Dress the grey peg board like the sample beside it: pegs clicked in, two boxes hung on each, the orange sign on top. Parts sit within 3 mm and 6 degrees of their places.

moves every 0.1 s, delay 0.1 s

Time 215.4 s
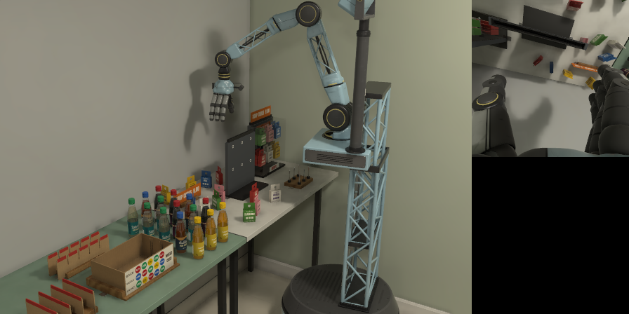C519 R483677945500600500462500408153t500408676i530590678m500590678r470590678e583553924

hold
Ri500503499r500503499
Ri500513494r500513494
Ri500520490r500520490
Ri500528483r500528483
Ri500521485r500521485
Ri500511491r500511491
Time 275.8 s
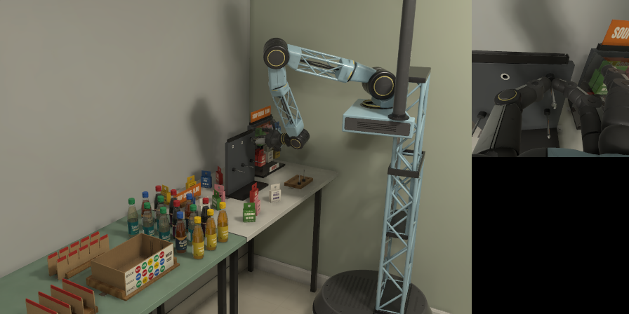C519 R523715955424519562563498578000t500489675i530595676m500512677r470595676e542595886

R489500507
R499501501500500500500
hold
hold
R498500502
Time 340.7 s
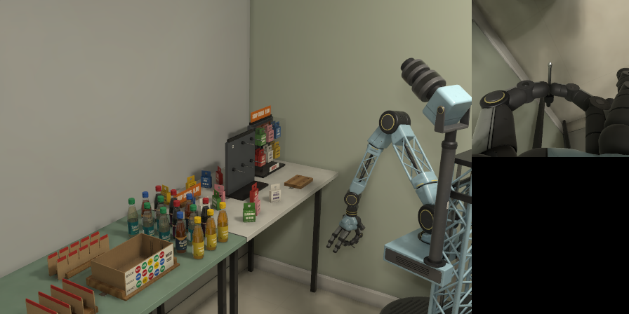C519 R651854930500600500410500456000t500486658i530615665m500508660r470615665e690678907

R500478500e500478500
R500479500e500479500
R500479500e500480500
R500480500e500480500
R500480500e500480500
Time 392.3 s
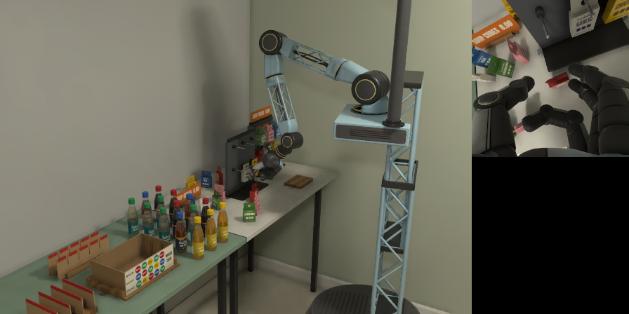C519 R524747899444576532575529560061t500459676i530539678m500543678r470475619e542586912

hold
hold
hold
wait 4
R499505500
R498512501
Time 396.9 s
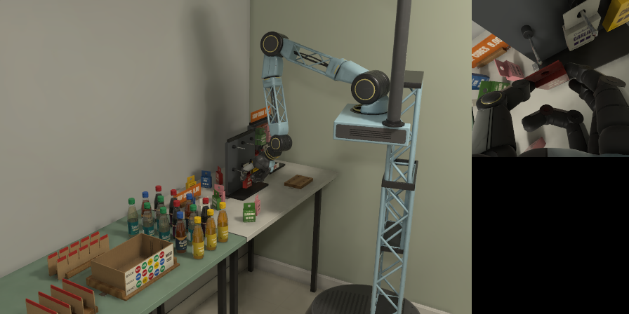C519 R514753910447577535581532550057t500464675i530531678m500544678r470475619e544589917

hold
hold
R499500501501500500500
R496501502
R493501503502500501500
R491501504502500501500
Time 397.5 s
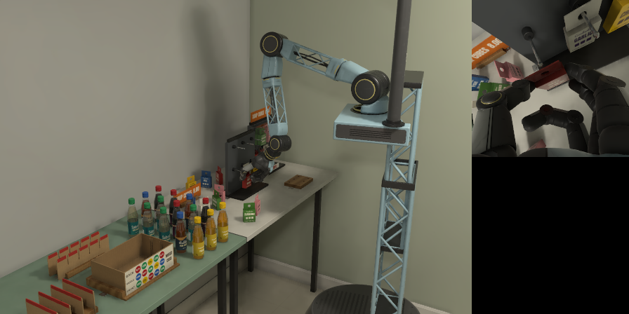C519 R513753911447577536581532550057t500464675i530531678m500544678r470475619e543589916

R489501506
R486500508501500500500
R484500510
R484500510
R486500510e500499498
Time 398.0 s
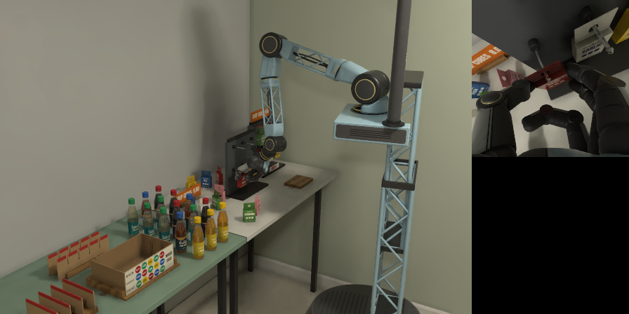C519 R506754915447576538580531551057t500464675i530531678m500544678r470475619e543589915

R489501508e499500498
R493501504e500501500
R497501502e500501500
Re500501500
hold
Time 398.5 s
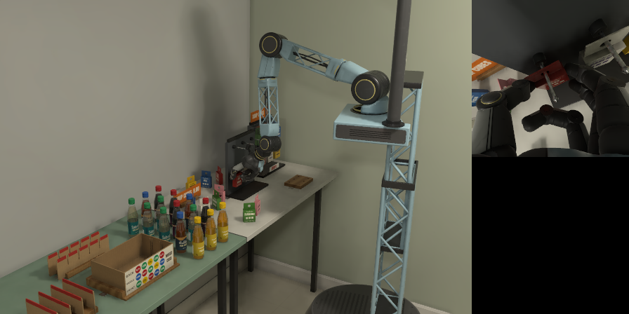C519 R502755918447576538580531551057t500464675i530531678m500544678r470475619e543589915

hold
hold
Rt500496500i500508500m500499500
Rt500495500
Rt500493500i500508500
Rt500496500i500505500
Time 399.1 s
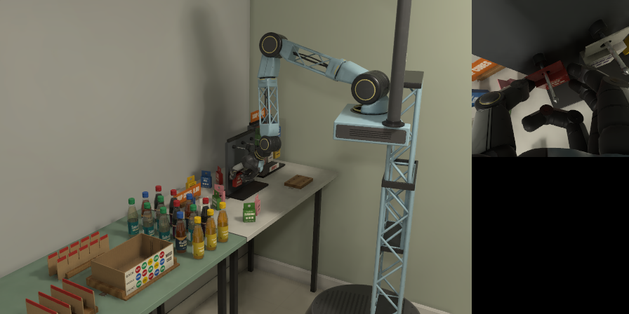C519 R502754918447576538580531551060t500460675i530538678m500543678r470475619e543589915

Rt500499501i500501500
Rt500501501i500499500
Rt500502500i500498500
hold
hold
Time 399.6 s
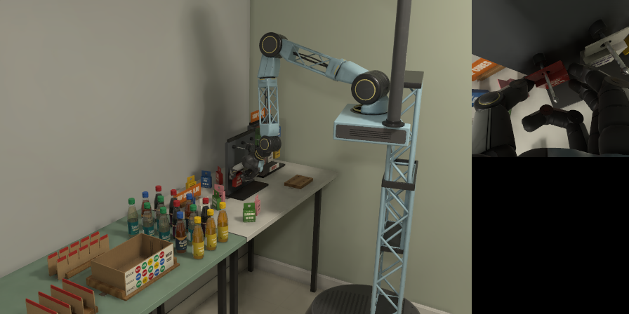C519 R502754918447576538580531551061t500460676i530539678m500543678r470475619e543589915

hold
Rt500499500
hold
R501498499
R502496497
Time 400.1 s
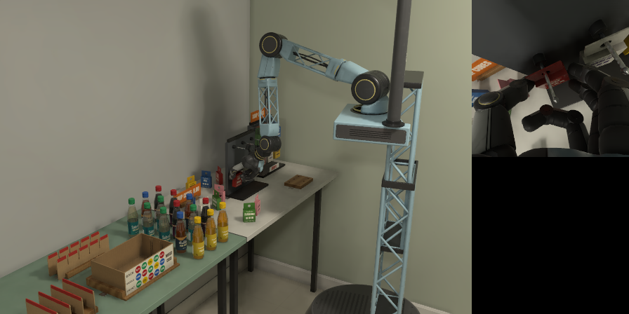C519 R502754918447576538580531551061t500460676i530538678m500543678r470475619e543589915

R507489494
R513482490
R517472489500498498500
R516463489501496496500
R511458493502495493500e517450485
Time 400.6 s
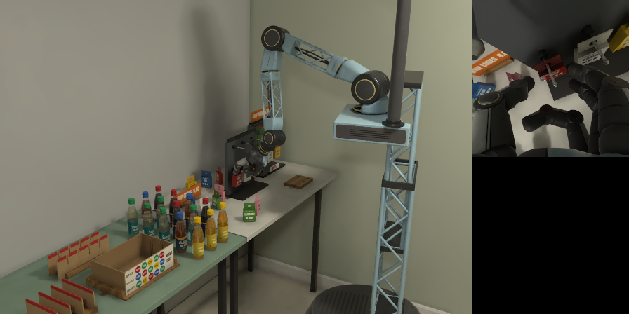C519 R508742913448577537580529553061t500459676i530538678m500543678r470475619e547576912

R505456496502493491500e520445478
R501456499502492490500
R500456500502491489500
R499456500502491489500
R499455501501491489500
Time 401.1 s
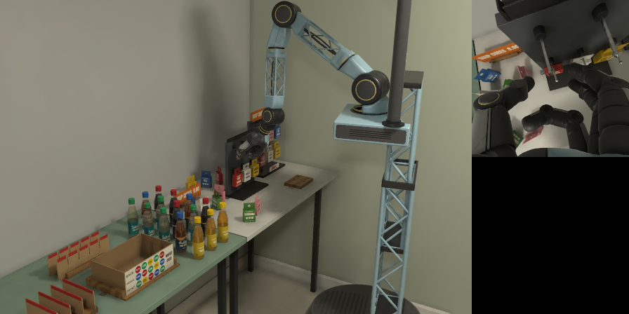C519 R510719912457584533575513565061t500459676i530538678m500543678r470475619e558548897

R499454501501491488500
R497458502501491488500
R495465504500492490500
R494471506499492491500
R491476514498491490500
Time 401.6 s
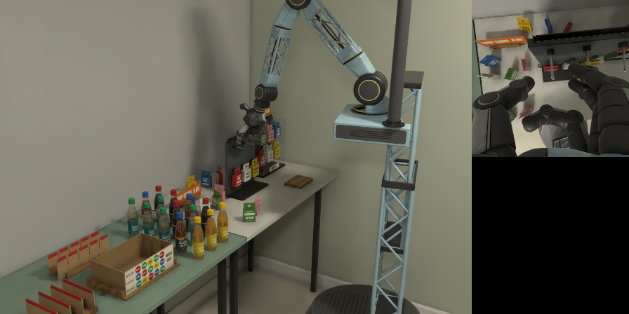C519 R509699913468591527564500577061t500459676i530538678m500543678r470475619e568529875

R485482524498489489500
R479488534497487488500
R476495542497486488500
R476499546496485489500
R476500545496485490500
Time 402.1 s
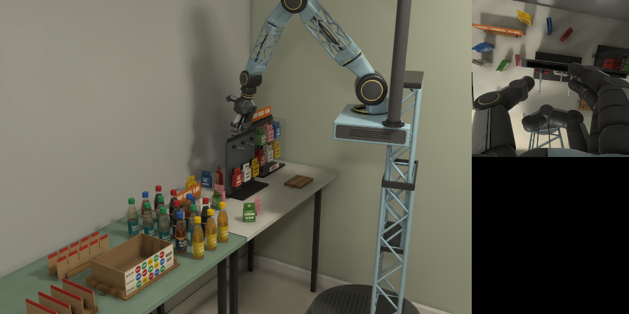C519 R499694931482597515543493590061t500459676i530538678m500543678r470475619e560535870

R477500544495484492500
R477500543495484493500
R477500543495483494500
R477500541496483495500
R479502539496483497500
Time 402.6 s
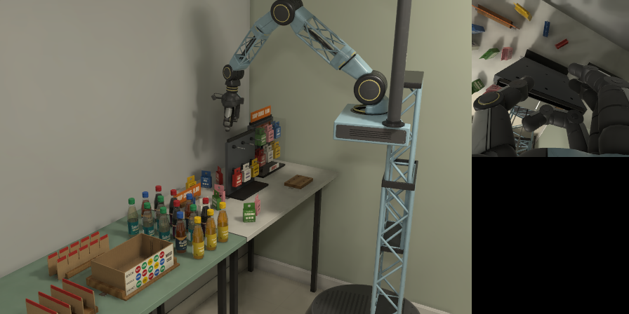C519 R487694954494600503513498599061t500459676i530538678m500543678r470475619e552549889

R481506536497484498500
R485516530497487498500
R489530518498492499500
R494543508500496500500
R498550503
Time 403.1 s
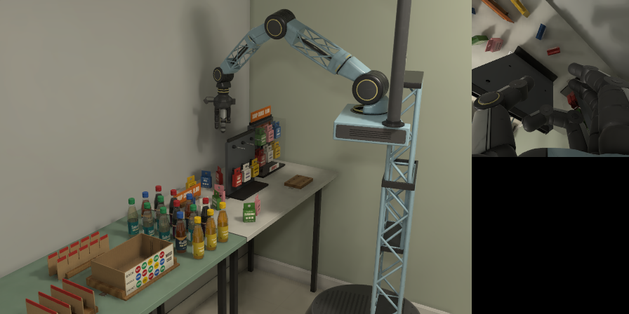C519 R480703966498600497493502600061t500459676i530538678m500543678r470475619e548563902

R500554500
R500556499
R500555499
R501551500500500501500
R501544500
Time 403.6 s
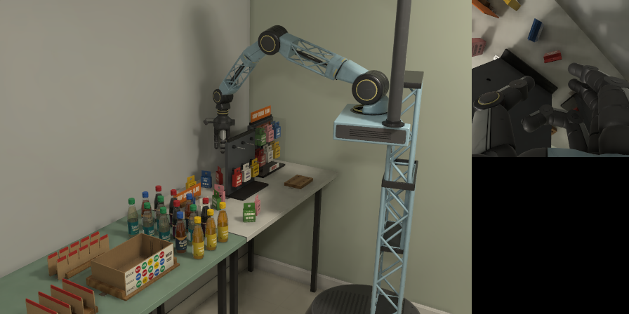C519 R480735967498600498492502600061t500459676i530538678m500543678r470475619e541586909

R501532500
R500519499
hold
R500501499
hold
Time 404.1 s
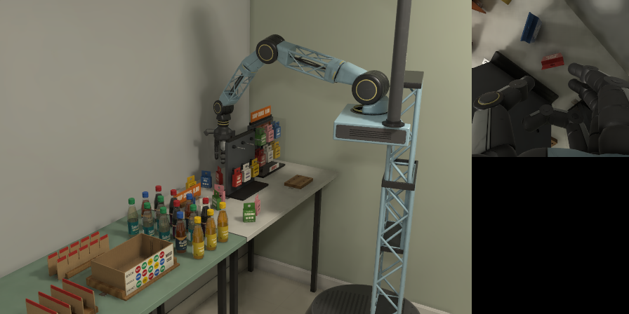C519 R480744967497600498492502600061t500459676i530538678m500543678r470475619e539592911

hold
R500500500i500504500m500501500
hold
hold
hold
hold
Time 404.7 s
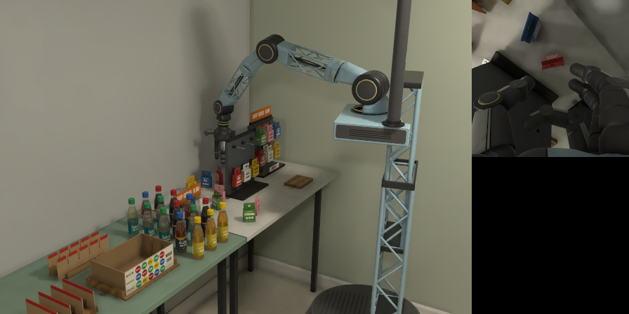C519 R480744967497600498492502600062t500459676i530542678m500544678r470475619e539592911

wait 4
R501505501
R501512501
R500521502
R500528502501501500500
R501532501
R500531500
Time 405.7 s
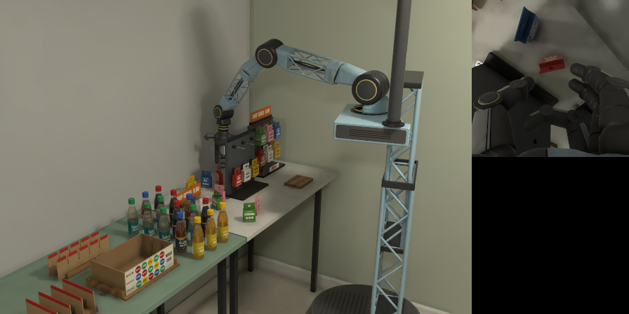C519 R480754968497600498493501600062t500459676i530542678m500544678r470475619e538602913

R500526500
R501520500
R501513500
R500507500
hold
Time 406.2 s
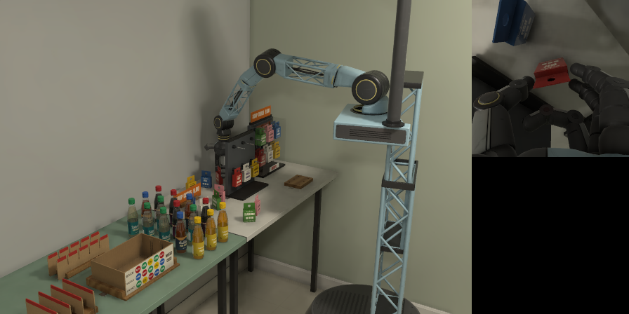C519 R480765968497600499493501600062t500459676i530542678m500544678r470475619e537610914

hold
hold
Rt500504500i500491500
hold
Ri500491500
Ri500494500
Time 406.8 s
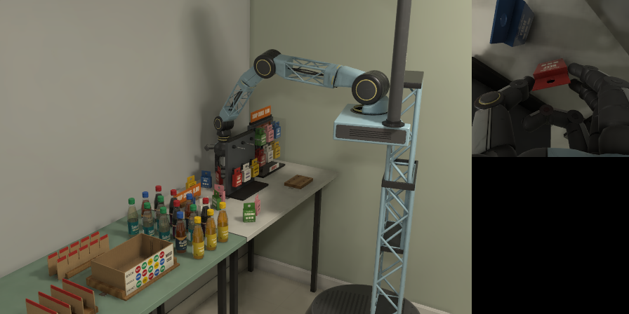C519 R480765968497600499493501600059t500462676i530535678m500544678r470475619e537610914

Ri500494499
Rt500502501i500492499
Rt500503501i500491498
Rt500504501i500490498
Rt500506500i500490497
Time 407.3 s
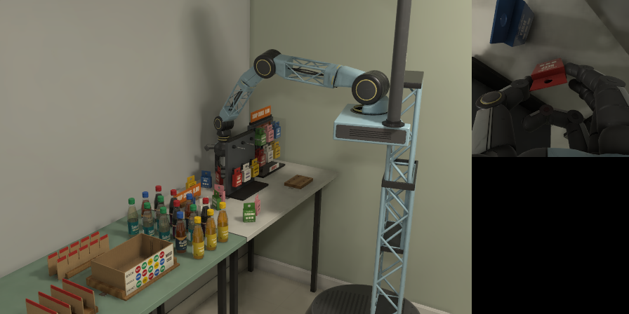C519 R480765968497600499493501600059t500462677i530531678m500544678r470475619e537610914

R500501500t500507498
Rt500508497i500492497
hold
R500499500
R500495500
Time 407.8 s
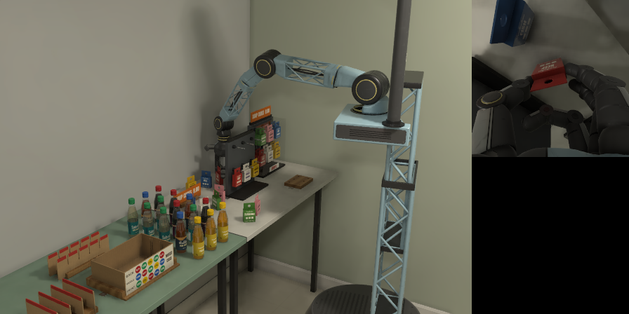C519 R480766968497600499493501600057t500464676i530531678m500544678r470475619e537610914

R500487500
R500474500
R500461500
R500451500
R500446500
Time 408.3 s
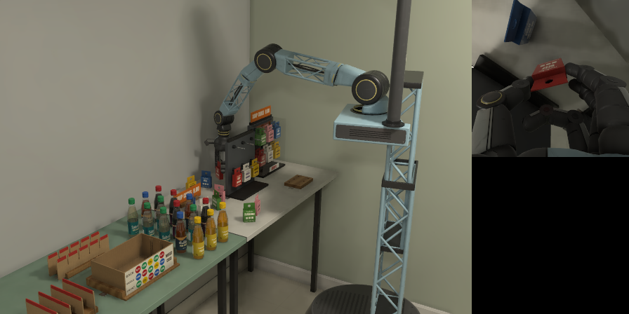C519 R480753968497600499493501600057t500464676i530531678m500544678r470475619e539597912

R500444500
R500443499
R499443500
R499444500
R500444500
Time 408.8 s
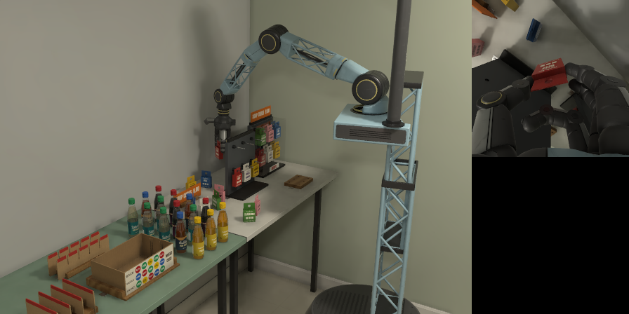C519 R480723968497600499493501600057t500464676i530531678m500544678r470475619e544575906

R500444500
R500444500
R501445499
R505450493499501499500
R511457485499504499500
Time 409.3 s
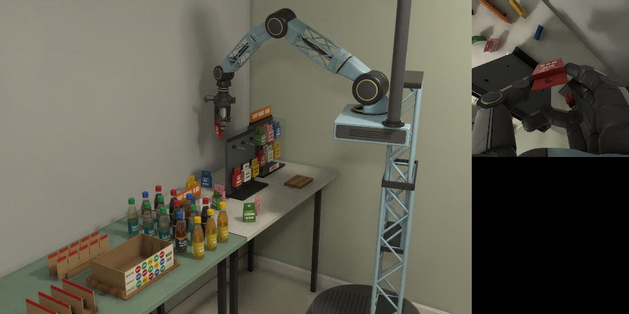C519 R480696967497600499493501600057t500464676i530531678m500544678r470475619e550560901

R519467474500508500500
R525476465500510500500
R530483458499511499500
R532488457499512499500
R532493456499513499500
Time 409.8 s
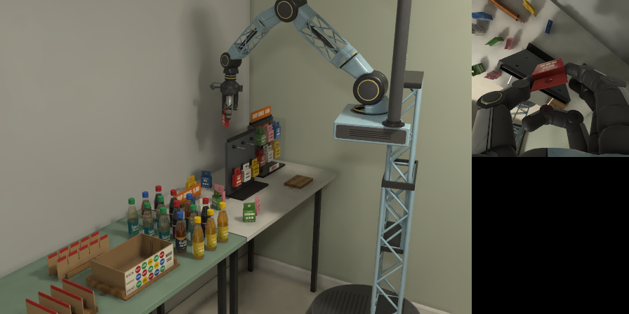C519 R493679950496600499510501600057t500464676i530531678m500544678r470475619e562538885

R533496455499513499500
R533499454500512499500
R533500455500512499500
R532502457499512500500
R530507460499513500500
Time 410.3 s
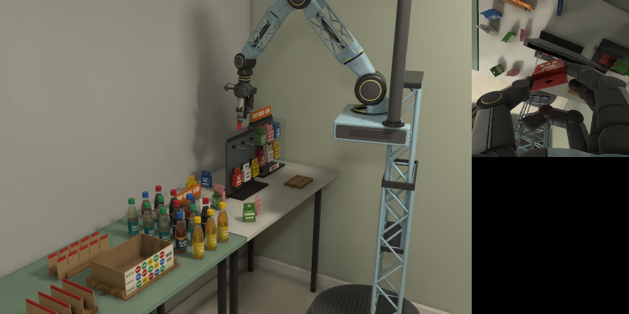C519 R510678926496600500533502595057t500464676i530531678m500544678r470475619e572525870

R524518468499513499500
R517531475499512499500
R511544484499512499500
R508551490500512500500
R507554492500512500500
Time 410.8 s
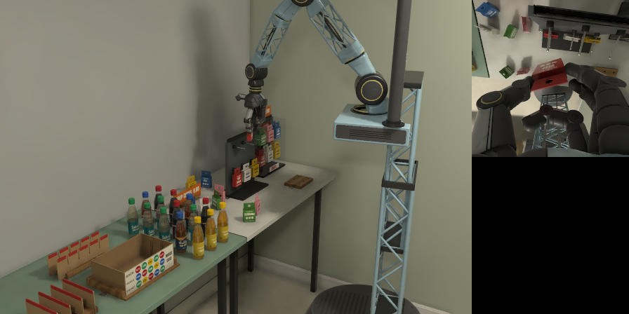C519 R520694912496600499554503584057t500464676i530531678m500544678r470475619e566529868

R507554491500512500500
R507554491500513501500
R507554492500513501500
R506553492500512501500
R505551492499511501500
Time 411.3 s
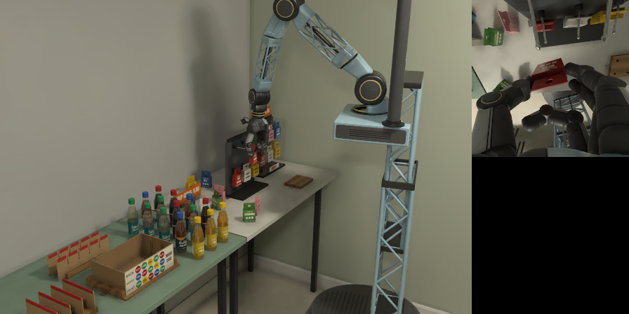C519 R523723908496600500572503569057t500464676i530531678m500544678r470475619e551547880

R504546494499509501500
R504541496500506501500
R502535498
R500531499
R500529500
